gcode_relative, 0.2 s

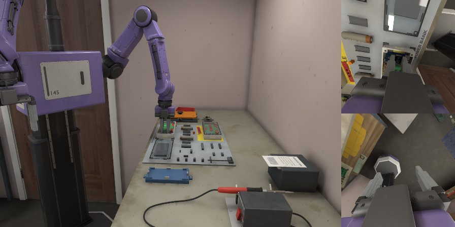R 415 -280 229, 0 0 -100, 0 -100 0, 94. L 329 366 41, 0 0 -100, -77 -63 0, 20. Base. Camera 1125 -410 439, -67 69 -27, 72 70 -1

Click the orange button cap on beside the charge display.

T2 G91 G1 X5.1 Y9.2 Z11.8
